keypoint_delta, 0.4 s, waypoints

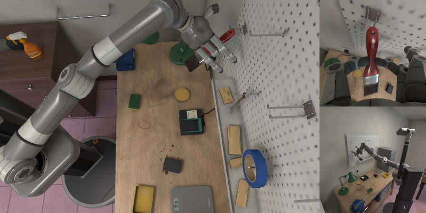R 188 698 494, 69 72 3, 23 -17 -96, 13, tips 0 -21 158, 30 94 176, 0 15 160, -30 94 176. Camera 1281, -3 94 34, 100 4 0

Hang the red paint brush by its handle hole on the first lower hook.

R495524499527472497521477521t500510497i500501500m500475479r500500500
